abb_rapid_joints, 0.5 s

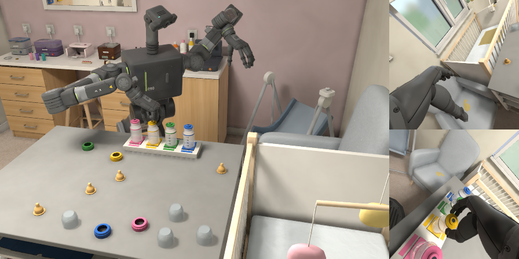R joints 92 63 -69 136 88 -67 16, 366 -132 137, 0 0 -100, 52 85 0, 38, tips 16 18 124, 24 71 126, 6 72 125, -10 41 63, -21 40 57. L joints 19 129 27 126 102 -67 63, 400 288 346, 17 4 -98, -96 -20 -17, 96, tips 15 12 123, 21 -106 124, 4 -106 125, -13 -107 122, -28 -104 102. Torso joints 185. Base. Camera 1711 -570 848, -79 38 -47, 44 90 -2
T_ROB_R: MoveAbsJ [91.7,62.9,-68.5,136.2,88.5,-66.9,15.8], vmax, fine, tool0;
T_ROB_R: g_MoveTo 38.2;
T_ROB_R: Set_thumb [15.8,18.3,124.5];
T_ROB_R: Set_index [24.0,71.4,125.6];
T_ROB_R: Set_middle [6.4,71.6,125.2];
T_ROB_R: Set_ring [-10.0,40.7,62.7];
T_ROB_R: Set_little [-21.1,40.0,56.7];
T_ROB_L: MoveAbsJ [19.4,129.1,26.8,125.6,102.4,-67.3,62.6], vmax, fine, tool0;
T_ROB_L: g_MoveTo 96.0;
T_ROB_L: Set_thumb [15.0,12.0,123.1];
T_ROB_L: Set_index [21.1,-105.6,124.2];
T_ROB_L: Set_middle [4.0,-106.2,125.3];
T_ROB_L: Set_ring [-12.6,-106.9,121.5];
T_ROB_L: Set_little [-28.2,-104.4,102.2];
Set_torso [185.3];
Set_base [0.0,0.0,0.0];

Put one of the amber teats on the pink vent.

T_ROB_R: MoveAbsJ [92.8,63.7,-67.4,135.6,90.4,-67.9,15.6], vmax, fine, tool0;
T_ROB_R: g_MoveTo 49.8;
T_ROB_R: Set_thumb [15.8,14.3,124.5];
T_ROB_R: Set_index [24.0,78.7,125.6];
T_ROB_R: Set_middle [6.4,78.9,125.2];
T_ROB_R: Set_ring [-10.0,40.7,64.2];
T_ROB_R: Set_little [-21.1,40.0,58.2];
Set_base [0.0,0.1,0.0];
